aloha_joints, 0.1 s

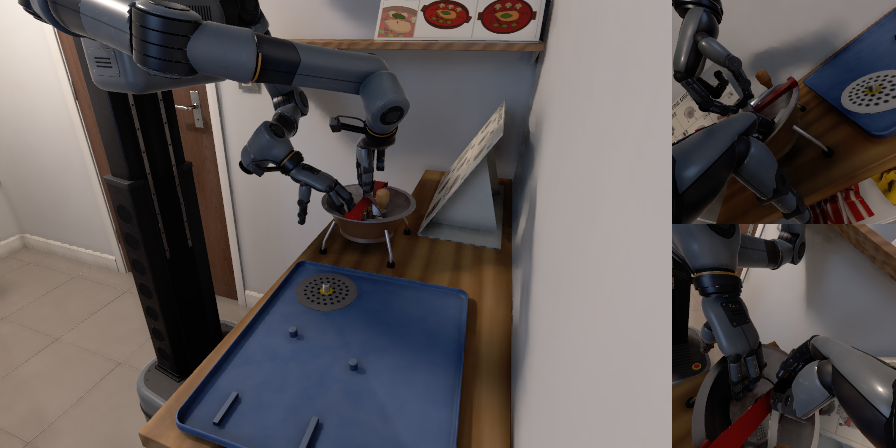R joints 74 20 -77 66 116 -66 -74, 530 94 152, -1 0 -100, -54 84 0, 21, tips 18 29 123, 25 64 124, 6 67 124, -13 40 64. L joints 11 30 -67 108 -26 -82 92, 443 58 58, 17 4 -98, -95 -26 -17, 96, tips 17 13 122, 29 -107 123, 6 -106 125, -18 -107 121. Torso joints 822. Base. Camera 901 -637 467, -47 76 -45, 85 52 -1
[0.200, 0.528, -1.178, 1.885, -0.448, -1.434, 1.602, 1.00, 0.017, 0.013, 0.122, 0.029, -0.107, 0.123, 0.006, -0.106, 0.125, -0.018, -0.107, 0.121, 1.299, 0.357, -1.341, 1.155, 2.020, -1.152, -1.287, 0.21, 0.018, 0.029, 0.123, 0.025, 0.064, 0.124, 0.006, 0.067, 0.124, -0.013, 0.040, 0.064, 0.822, 0.000, 0.000, 0.000]

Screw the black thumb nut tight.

[0.201, 0.526, -1.168, 1.880, -0.407, -1.428, 1.587, 0.92, 0.017, 0.013, 0.122, 0.029, -0.106, 0.123, 0.006, -0.098, 0.127, -0.018, -0.107, 0.121, 1.317, 0.445, -1.408, 1.300, 1.996, -0.971, -1.052, 0.06, 0.018, 0.045, 0.118, 0.025, 0.058, 0.122, 0.006, 0.057, 0.120, -0.013, 0.040, 0.061, 0.820, 0.000, 0.000, 0.000]
